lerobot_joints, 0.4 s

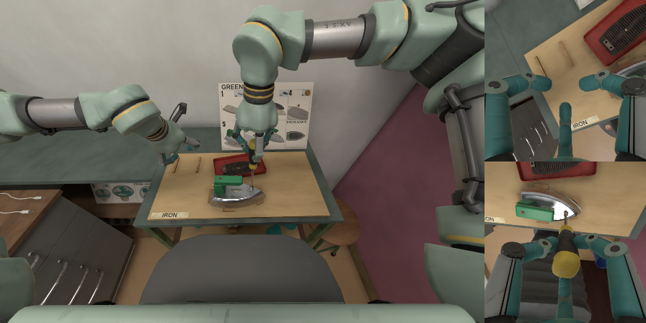R joints 116 19 -97 106 -98 103 -15, 417 -32 255, -1 0 -100, -38 -93 0, 25, tips 0 -19 145, 19 11 145, -19 10 146. L joints 104 49 -96 131 -139 99 -35, 486 198 196, 48 -2 -88, 1 -100 3, 40, tips 0 28 132, 24 -14 133, -24 -14 133. Torso joints 389. Base. Camera 105 1 561, 67 0 -75, 0 -100 0
{"right_j1.pos": 116.1, "right_j2.pos": 18.9, "right_j3.pos": -97.1, "right_j4.pos": 106.4, "right_j5.pos": -97.6, "right_j6.pos": 102.5, "right_j7.pos": -14.9, "right_grip.pos": 18, "right_thumb_x.pos": 0.0, "right_thumb_y.pos": -18.8, "right_thumb_z.pos": 144.9, "right_index_x.pos": 19.0, "right_index_y.pos": 10.5, "right_index_z.pos": 145.2, "right_middle_x.pos": -18.6, "right_middle_y.pos": 10.3, "right_middle_z.pos": 145.7, "left_j1.pos": 103.9, "left_j2.pos": 48.8, "left_j3.pos": -96.1, "left_j4.pos": 130.9, "left_j5.pos": -139.4, "left_j6.pos": 99.1, "left_j7.pos": -35.2, "left_grip.pos": 28, "left_thumb_x.pos": 0.0, "left_thumb_y.pos": 28.1, "left_thumb_z.pos": 132.4, "left_index_x.pos": 23.9, "left_index_y.pos": -13.9, "left_index_z.pos": 132.6, "left_middle_x.pos": -24.3, "left_middle_y.pos": -13.8, "left_middle_z.pos": 132.8, "t1.pos": 388.5, "forward.pos": 0.0, "left.pos": 0.0, "turn_left.pos": 0.0}

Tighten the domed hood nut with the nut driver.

{"right_j1.pos": 113.9, "right_j2.pos": 19.5, "right_j3.pos": -94.7, "right_j4.pos": 106.0, "right_j5.pos": -100.2, "right_j6.pos": 104.5, "right_j7.pos": 40.1, "right_grip.pos": 7, "right_thumb_x.pos": 2.0, "right_thumb_y.pos": -1.8, "right_thumb_z.pos": 135.9, "right_index_x.pos": -18.0, "right_index_y.pos": -3.6, "right_index_z.pos": 119.2, "right_middle_x.pos": 17.4, "right_middle_y.pos": -3.7, "right_middle_z.pos": 121.7, "left_j1.pos": 103.9, "left_j2.pos": 48.7, "left_j3.pos": -96.1, "left_j4.pos": 130.9, "left_j5.pos": -139.4, "left_j6.pos": 99.1, "left_j7.pos": -35.2, "left_grip.pos": 28, "left_thumb_x.pos": 0.0, "left_thumb_y.pos": 27.7, "left_thumb_z.pos": 133.1, "left_index_x.pos": 23.8, "left_index_y.pos": -14.1, "left_index_z.pos": 132.9, "left_middle_x.pos": -24.3, "left_middle_y.pos": -13.4, "left_middle_z.pos": 133.2, "t1.pos": 388.5, "forward.pos": 0.1, "left.pos": -0.2, "turn_left.pos": 0.0}
